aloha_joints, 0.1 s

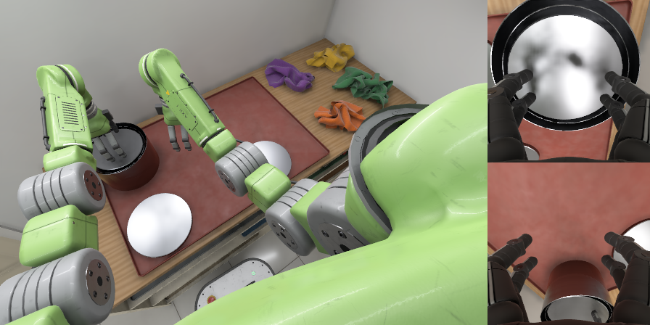R joints -12 21 40 54 116 152 -25, 591 -93 168, 0 0 -100, -89 45 0, 97, tips 18 -57 146, 18 56 146, -18 57 147, -18 -56 147. L joints -7 49 21 26 139 120 -36, 684 126 152, 0 0 -100, 100 -5 0, 96, tips 18 56 147, 18 -56 147, -18 -57 147, -18 56 147. Torso joints 801. Base. Head -30 60. Camera 94 -33 780, 43 -25 -87, -50 -87 0
[-0.120, 0.856, 0.375, 0.462, 2.429, 2.086, -0.636, 0.76, 0.018, 0.056, 0.147, 0.018, -0.056, 0.147, -0.018, -0.057, 0.147, -0.018, 0.056, 0.147, -0.203, 0.369, 0.690, 0.938, 2.031, 2.653, -0.438, 0.77, 0.018, -0.057, 0.146, 0.018, 0.056, 0.146, -0.018, 0.057, 0.147, -0.018, -0.056, 0.147, 0.801, 0.000, 0.000, 0.000, -0.523, 1.048]

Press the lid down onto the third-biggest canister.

[-0.118, 0.860, 0.355, 0.465, 2.442, 2.063, -0.623, 0.77, 0.018, 0.056, 0.146, 0.018, -0.056, 0.147, -0.018, -0.057, 0.146, -0.018, 0.056, 0.147, -0.203, 0.369, 0.690, 0.938, 2.031, 2.654, -0.438, 0.77, 0.018, -0.057, 0.146, 0.018, 0.056, 0.146, -0.018, 0.056, 0.146, -0.018, -0.056, 0.146, 0.801, 0.000, 0.000, 0.000, -0.523, 1.048]
